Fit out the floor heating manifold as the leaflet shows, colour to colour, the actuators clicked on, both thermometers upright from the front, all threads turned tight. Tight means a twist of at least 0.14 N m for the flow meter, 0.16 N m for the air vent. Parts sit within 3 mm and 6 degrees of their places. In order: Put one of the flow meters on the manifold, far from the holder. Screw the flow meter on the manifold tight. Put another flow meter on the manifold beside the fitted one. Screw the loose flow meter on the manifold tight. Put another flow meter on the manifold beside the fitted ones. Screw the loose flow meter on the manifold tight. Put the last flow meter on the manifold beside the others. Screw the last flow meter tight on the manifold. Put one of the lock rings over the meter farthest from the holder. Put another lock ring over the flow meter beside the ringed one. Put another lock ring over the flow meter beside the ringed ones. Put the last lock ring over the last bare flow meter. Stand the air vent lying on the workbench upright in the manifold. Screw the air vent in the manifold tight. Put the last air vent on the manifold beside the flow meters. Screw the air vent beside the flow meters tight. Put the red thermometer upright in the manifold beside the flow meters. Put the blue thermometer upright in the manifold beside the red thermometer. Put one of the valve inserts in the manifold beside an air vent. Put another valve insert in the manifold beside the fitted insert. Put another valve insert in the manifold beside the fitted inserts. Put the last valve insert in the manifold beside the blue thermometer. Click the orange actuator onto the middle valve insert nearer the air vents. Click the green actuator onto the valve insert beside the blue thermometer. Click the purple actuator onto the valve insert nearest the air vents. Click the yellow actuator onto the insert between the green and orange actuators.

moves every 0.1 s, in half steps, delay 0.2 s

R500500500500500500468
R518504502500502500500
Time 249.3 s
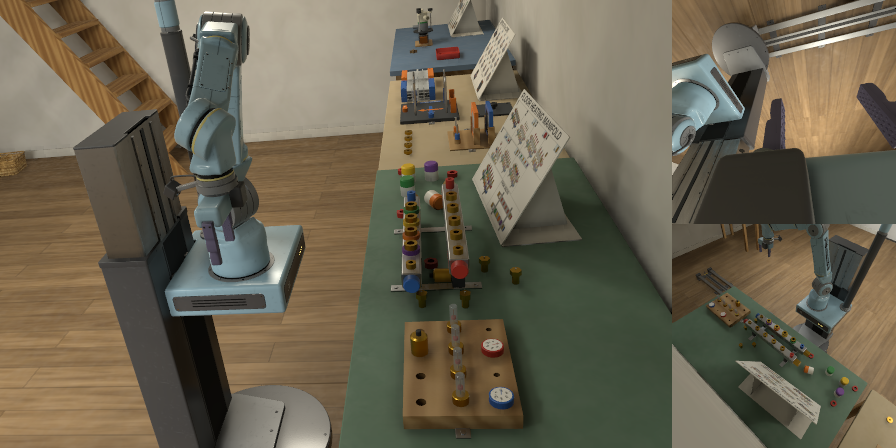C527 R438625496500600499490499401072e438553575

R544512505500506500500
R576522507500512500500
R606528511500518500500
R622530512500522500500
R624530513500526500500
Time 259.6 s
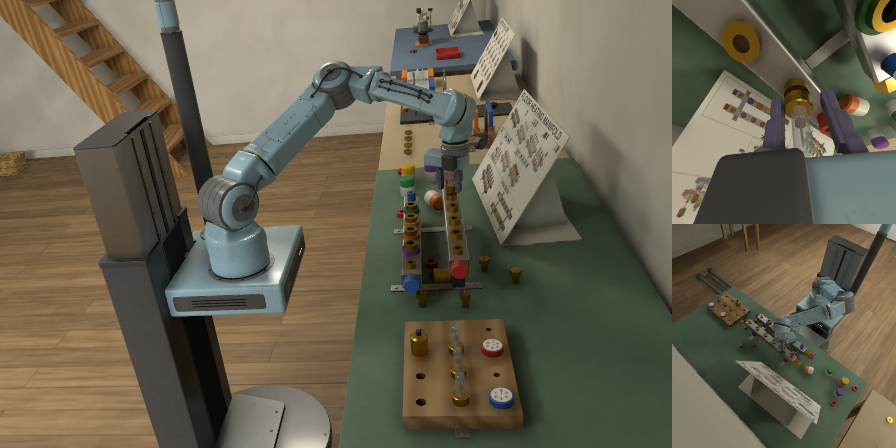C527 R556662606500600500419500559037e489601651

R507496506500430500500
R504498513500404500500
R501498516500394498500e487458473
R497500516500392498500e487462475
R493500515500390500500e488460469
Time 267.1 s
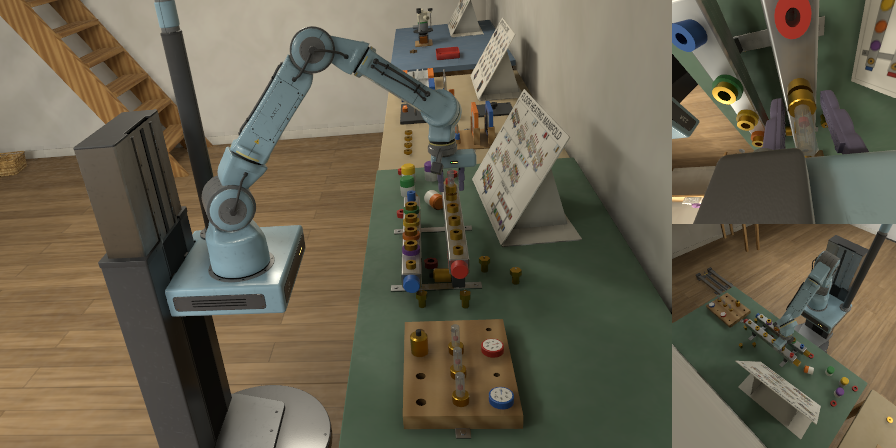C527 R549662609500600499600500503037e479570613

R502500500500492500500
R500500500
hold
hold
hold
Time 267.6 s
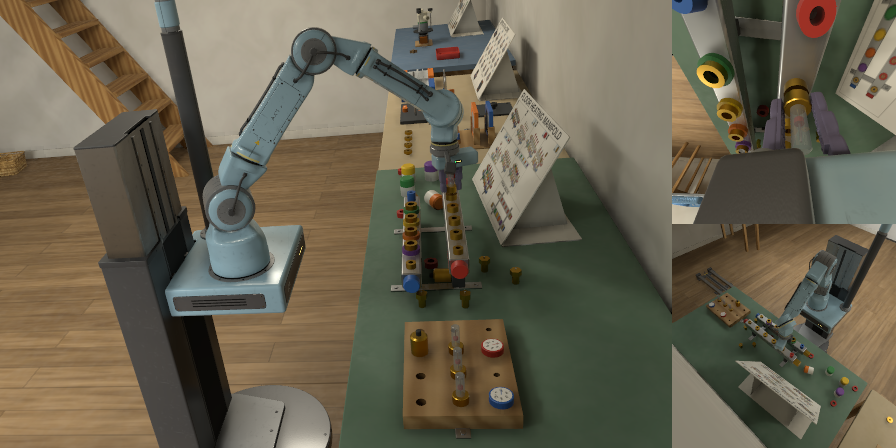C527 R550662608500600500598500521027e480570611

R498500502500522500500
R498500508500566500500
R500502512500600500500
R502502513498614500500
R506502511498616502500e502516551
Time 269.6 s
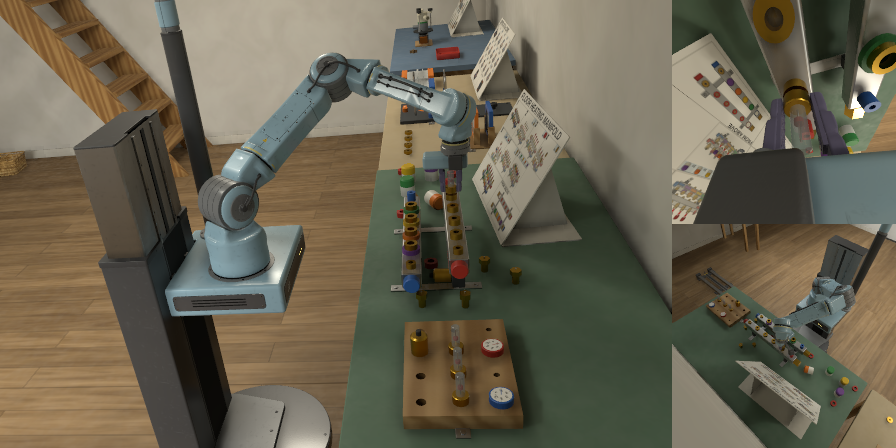C527 R556662608500600500404500528026e487595648

hold
hold
R500500500500500500510
hold
hold
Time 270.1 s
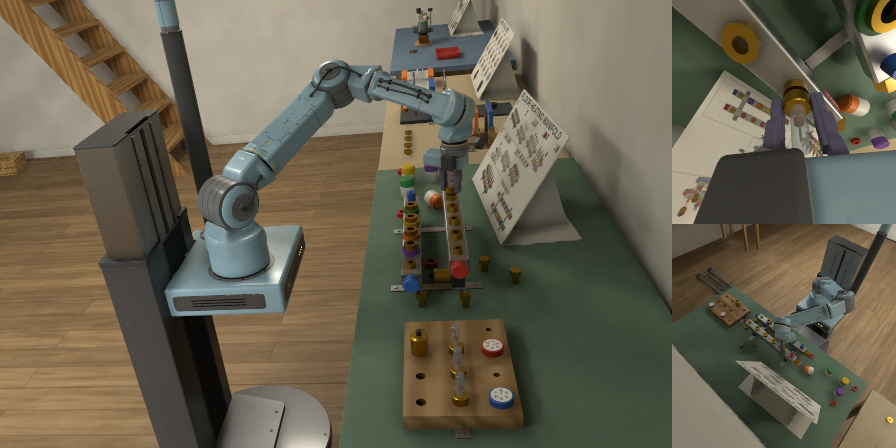C527 R556662607500600500420500560026e489601651

hold
R500500500500498500500
R504500501500484500500
R508500502500464500500
R507500506500434500500e498478481
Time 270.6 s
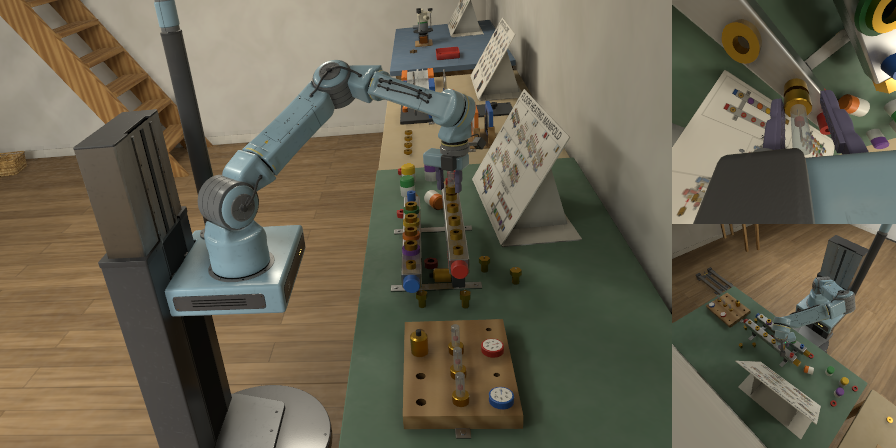C527 R556663606500600500418500558036e489601651

R504500511500408500500e493468476
R501498515500394500500e487458471
R499498516500392500500e488456469
R495500515500392500500e486458467
R493500513500392500500e486460467
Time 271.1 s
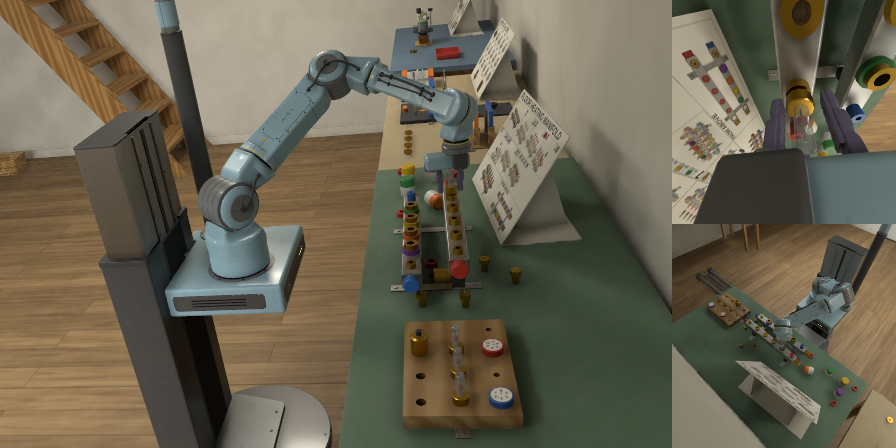C527 R557662609500600500401500485036e487593646

R489498512500392500500e486462467
R488500510500394500500e485464464
R484500507500392500500e486466460
R485498503502394500500e488468461
R484498501502394500500
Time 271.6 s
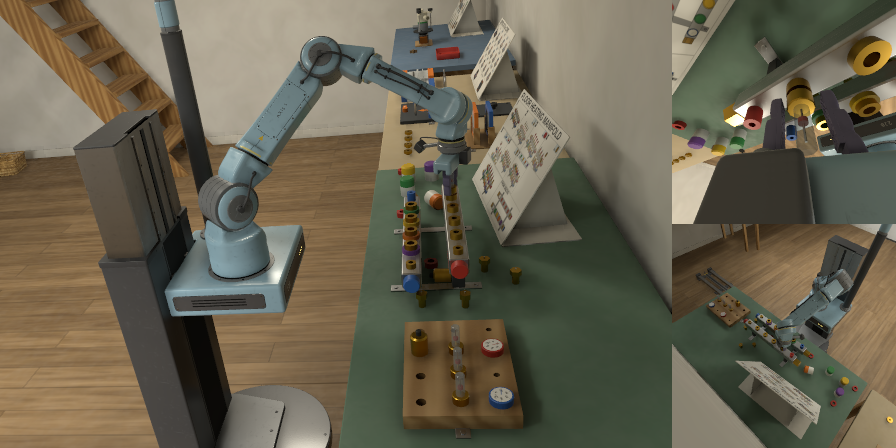C527 R555663612500600500464500407036e483582636

R484500499500392500500
R485500495500392500500
R487500491500392500500
R488500487502392498500e494482458
R491500486502390498500
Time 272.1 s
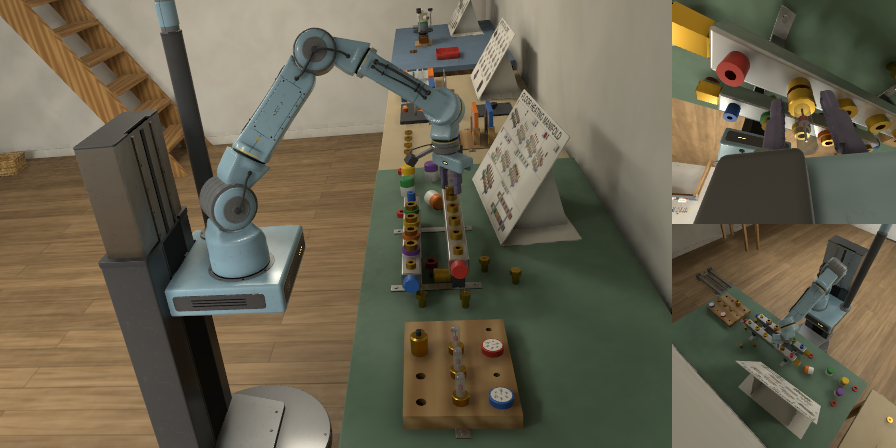C527 R551663612500600500561500421036e480574624

R495500487502392500500
R499498485502396500500
R502498488500424498500
R503500495500462498463
R502502500500486500500
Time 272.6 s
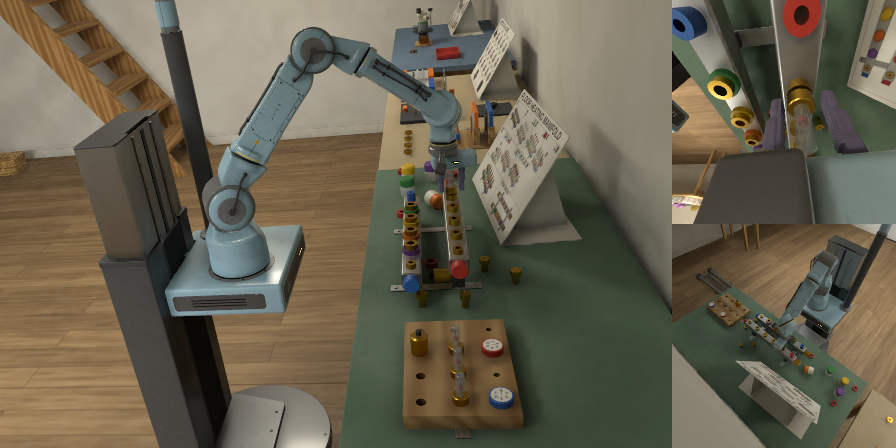C527 R549662608500600500600500509036e480570612

R502500500
hold
hold
hold
R496500499500504500500
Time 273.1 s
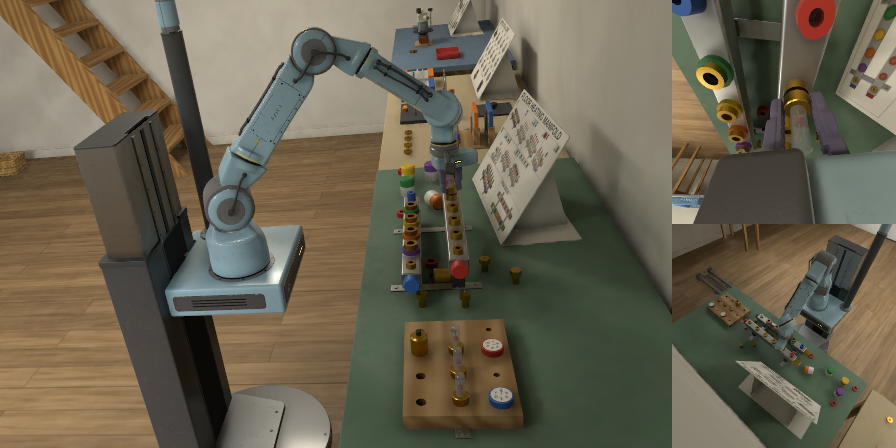C527 R550663608501600500598500520026e480570610

R497500504500538502500e500502520
R498500508500582502500
R500502510500608502500
R504502511500614502500
R506502509498620502500e504518552
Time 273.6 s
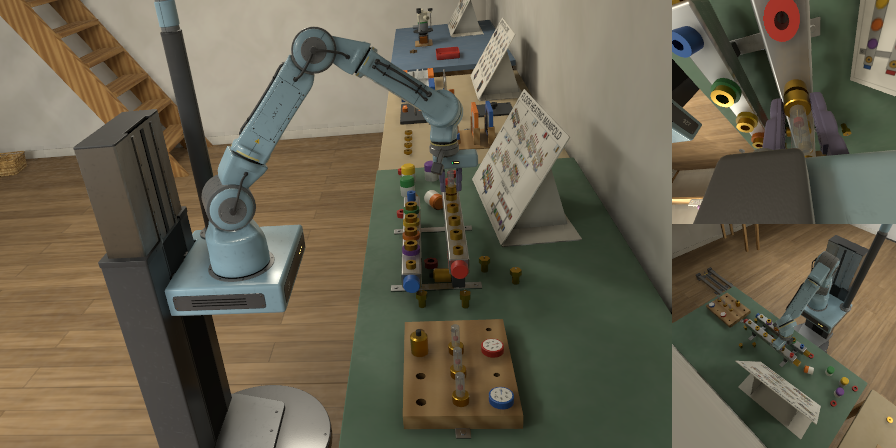C527 R550663609501600500598500481026e480571614

R507502507498620502500e505522554
R509502506500616502500e506526550
R509502504500618502500e509528549
R510502500500616502500e511530547
R511502498500618502500e513534547
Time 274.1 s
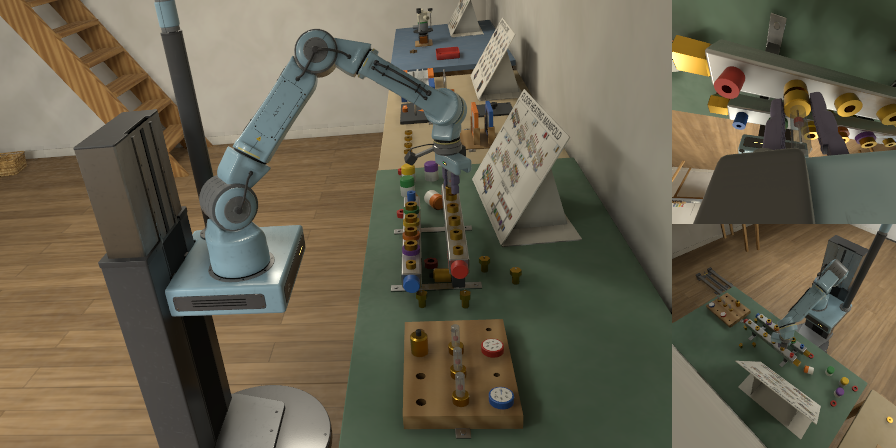C527 R553663612501600500527500404026e481575626

R509502496500618502500e513536546
R507502493500616502500e514538542
R506502491500616502500e516542542
R504502489500618502500e516546540
R502502488500614502500e515546538
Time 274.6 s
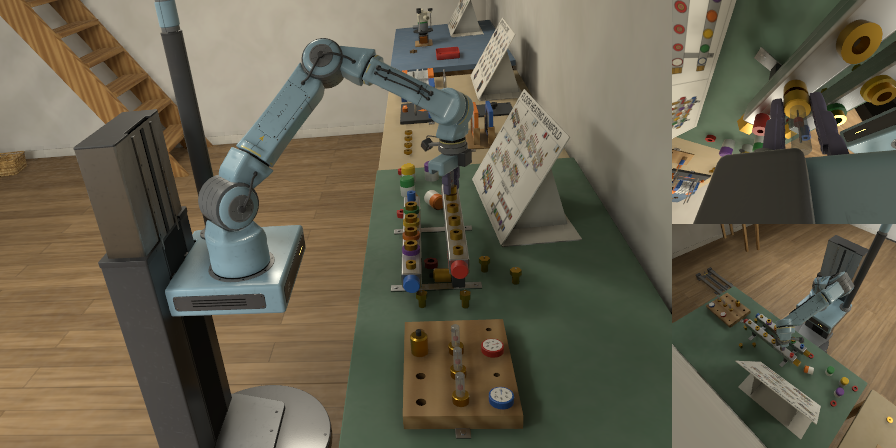C527 R556663610501600500425501434026e484584638

R500502488500616502500e515548536
R498502489500616502500e515548536
R496502489500616502500e516552534
R497502493500580500500e510538522
R498500498500532500500
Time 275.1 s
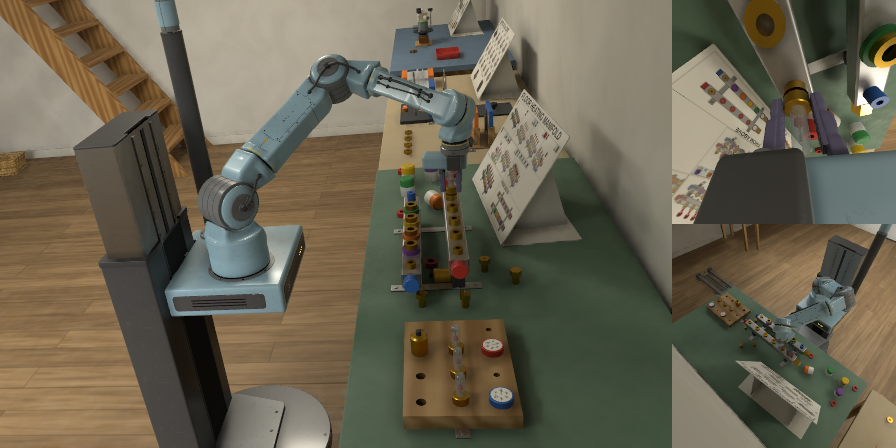C527 R556663607500600500407501537026e488597649

hold
hold
R502500502500500500510
hold
hold
hold
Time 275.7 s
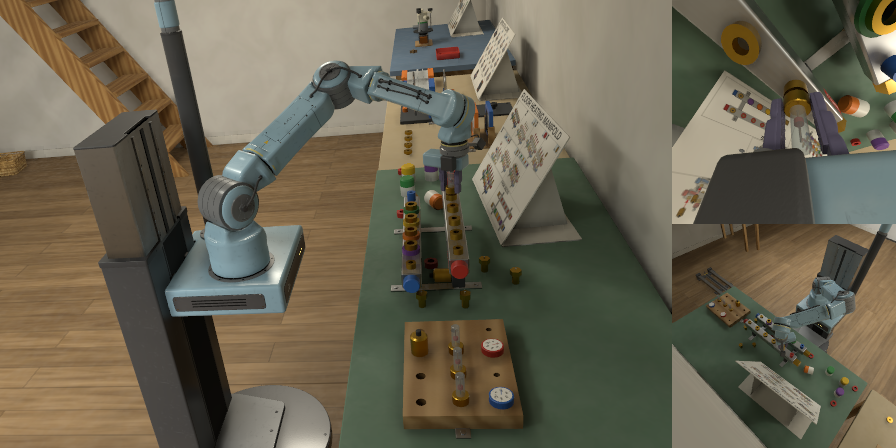C527 R556663606500600500419501559026e489601652

R500502500502494500500
R504500501502478500500
R508500502500454500500
R507498507500422500500
R504500513500400500500e491462474
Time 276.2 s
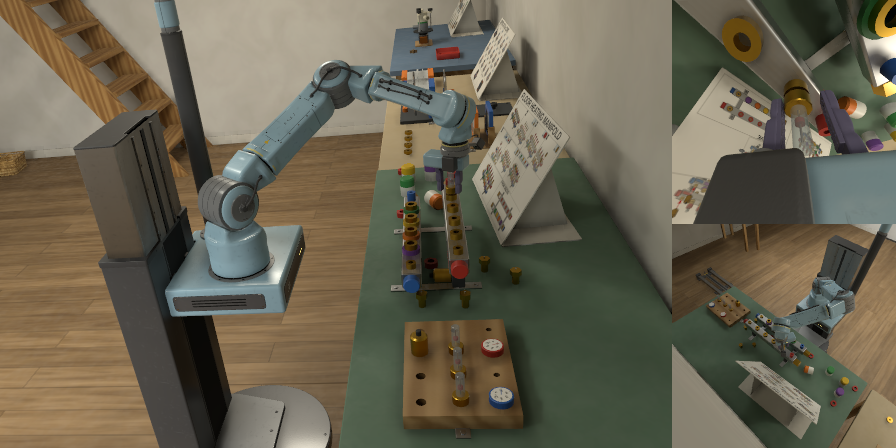C527 R556663607500600500415500553036e489600651

R501498516500394500500e489462473
R497500516500392500500e487460471
R493498513500390500500e486458467
R491500513500390500500e484460466
R489500512500392500500e485462464
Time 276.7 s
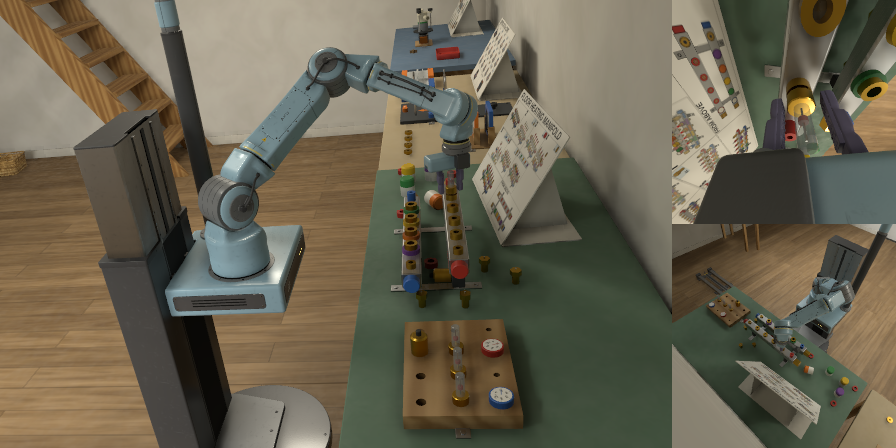C527 R557663610500600500406500467036e486590643

R486498509500392500500e485462462
R485498505502392500500e486464460
R485500503502394500500e488470461
R484500499500392500500e488470459
R484500497500392498500e488472457
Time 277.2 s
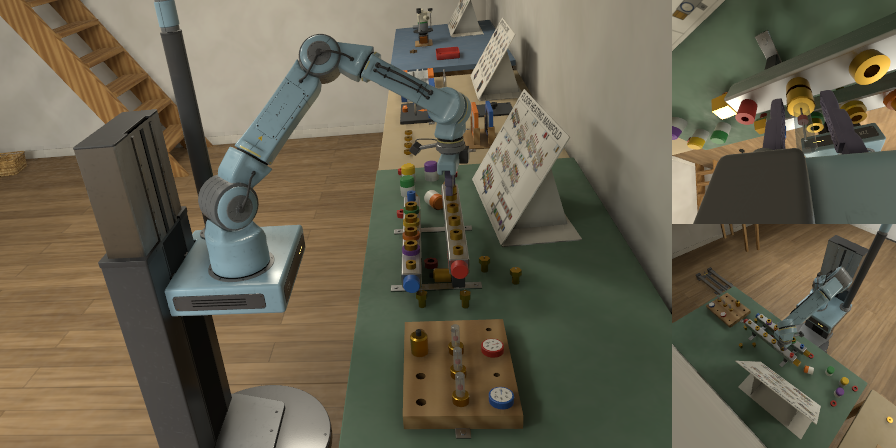C527 R554663613500600500481500402036e482580633

R487498493502392498500e491476455
R488500489502394500500e495480456
R488500487500392500500e497482456
R491500486500390500500e497484456
R495500485502392500500e498490457
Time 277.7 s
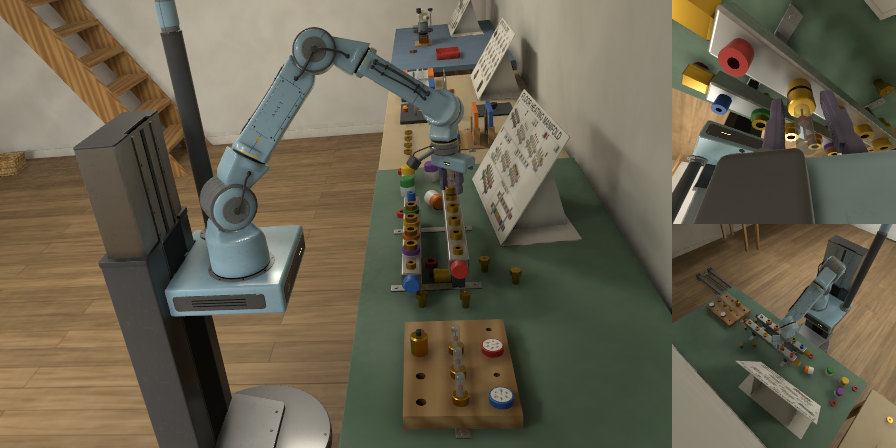C527 R550663611500600500574500433036e480573621

R501498486502404498500
R504500491500438498500
R505500497500472500464
R502500500500490500500
R500500500
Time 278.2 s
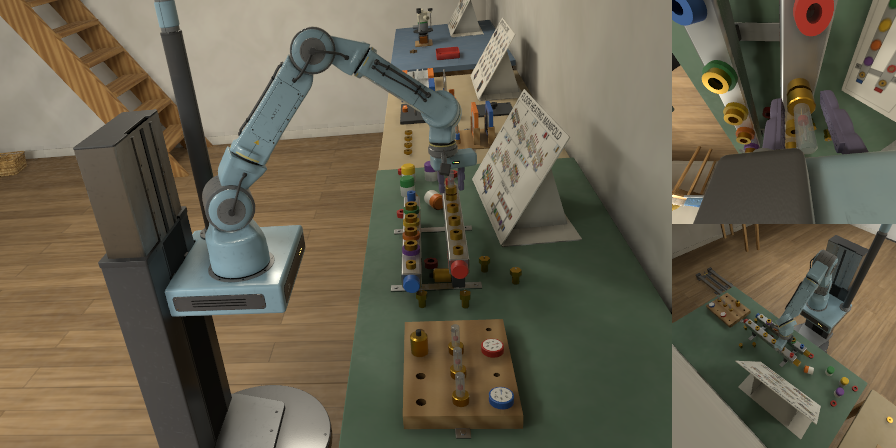C527 R549663608500600500599500516036e480570611

hold
hold
hold
R496500501502516502500
R497500505500558502500
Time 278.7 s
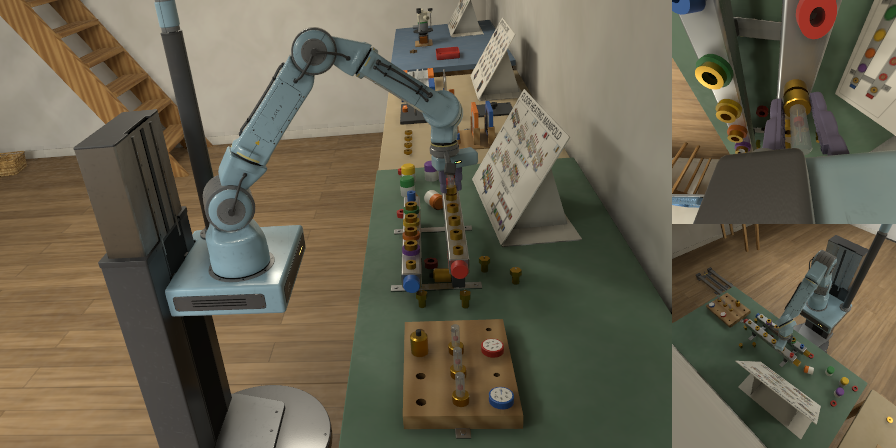C527 R550663608501600500598500521026e480570610

R500502510500596502500
R502502513500612502500e501512547
R504502511498616502500e501514553
R506502509498616502500e504518550
R509502508500616502500e507522548
